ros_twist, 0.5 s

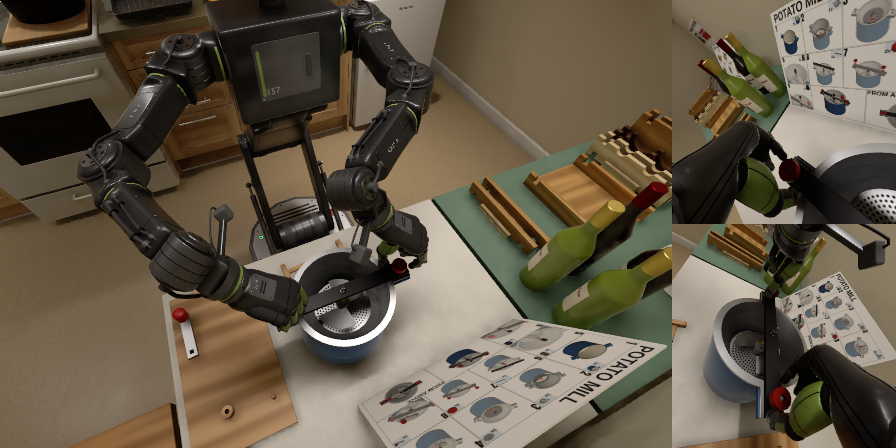R 610 -209 183, 1 1 -100, 47 88 1, 23, tips 15 21 124, 15 74 126, 6 43 74, -10 40 66, -22 39 59. L 614 33 182, -1 0 -100, -49 -87 0, 22, tips 15 -21 124, 15 -73 125, 7 -44 74, -10 -40 66, -22 -39 60. Base. Camera 849 -214 759, -53 24 -81, 41 91 0

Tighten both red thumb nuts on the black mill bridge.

right_twist: {linear: {x: 0.000, y: 0.000, z: 0.000}, angular: {x: 0.00, y: 0.00, z: 0.00}}
right_gripper: {position: 0.015}
right_thumb: {thumb_x: 0.000, thumb_y: 0.000, thumb_z: 0.000}
right_index: {index_x: 0.000, index_y: -0.023, index_z: 0.000}
right_middle: {middle_x: 0.000, middle_y: 0.000, middle_z: 0.000}
right_ring: {ring_x: 0.000, ring_y: 0.000, ring_z: 0.000}
right_little: {little_x: 0.000, little_y: 0.000, little_z: 0.000}
left_twist: {linear: {x: 0.000, y: 0.000, z: 0.000}, angular: {x: 0.00, y: 0.00, z: 0.00}}
left_gripper: {position: 0.013}
left_thumb: {thumb_x: -0.001, thumb_y: -0.011, thumb_z: 0.000}
left_index: {index_x: -0.001, index_y: 0.014, index_z: 0.000}
left_middle: {middle_x: 0.000, middle_y: 0.000, middle_z: 0.000}
left_ring: {ring_x: 0.000, ring_y: 0.000, ring_z: 0.000}
left_little: {little_x: 0.000, little_y: 0.000, little_z: 0.000}
cmd_vel: {linear: {x: 0.000, y: 0.000}, angular: {z: 0.000}}
